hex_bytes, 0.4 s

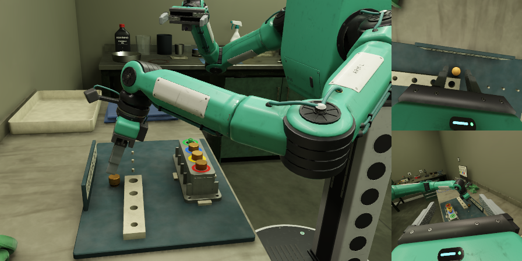R -39 62 1041, -16 13 -98, -99 -1 16, 110. L -177 355 686, -34 94 -6, -14 1 99, 42. Camera 424, 1 36 93, 100 -3 0

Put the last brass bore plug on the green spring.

8008008008008008000007577FF9738008008009E3
